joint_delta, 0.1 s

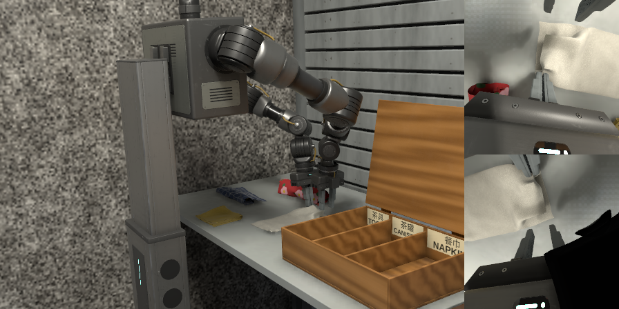R joints 62 5 -98 62 -62 -17 53, 504 -44 54, 0 9 -100, 100 1 0, 32. L joints 60 9 -99 61 -55 -13 48, 510 63 33, 0 -17 -98, -100 0 0, 2. Torso joints 930. Base. Camera -636 -1492 639, 46 86 -21, 87 -48 -6

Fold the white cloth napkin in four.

R497495501490508504493500 L497509504504510509491498 B500500500
